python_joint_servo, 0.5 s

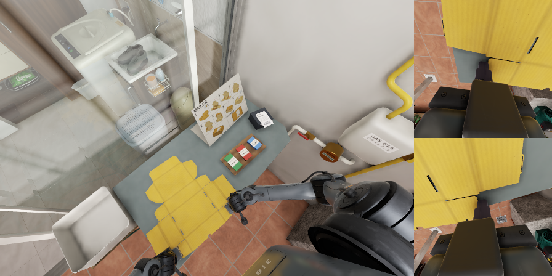R joints -5 35 -57 88 -23 -53 82, 181 -194 893, 0 -1 -100, -1 -100 1, 0. L joints 28 37 -103 87 -29 -43 120, 183 188 893, 0 1 -100, -1 -100 -1, 0. Torso joints 781. Base. Camera 210 -38 1894, 36 -27 -89, -61 -79 0
right.servo_j([-0.082, 0.619, -0.996, 1.533, -0.410, -0.924, 1.439])
right.gripper.move(0.000)
left.servo_j([0.489, 0.640, -1.790, 1.520, -0.498, -0.751, 2.100])
left.gripper.move(0.000)
torso.move(0.781)
base.move(0.000, 0.000, 0.000)

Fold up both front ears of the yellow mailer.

right.servo_j([-0.111, 0.646, -0.950, 1.631, -0.471, -0.974, 1.479])
left.servo_j([0.497, 0.680, -1.758, 1.615, -0.553, -0.791, 2.131])
